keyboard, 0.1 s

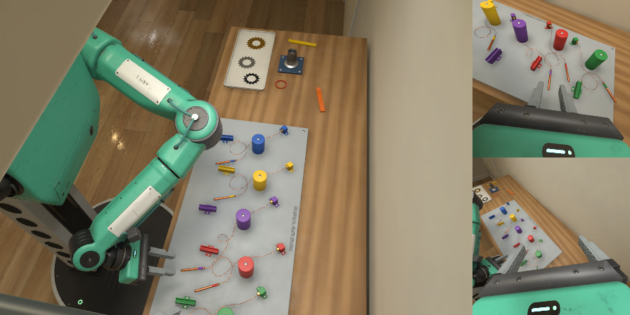R -77 578 79, 60 65 47, 70 -15 -70, 110. L -205 931 314, 75 66 6, 7 0 -100, 32. Camera 995, -3 83 56, 100 4 0

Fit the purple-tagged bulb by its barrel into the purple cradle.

L> a1 x3
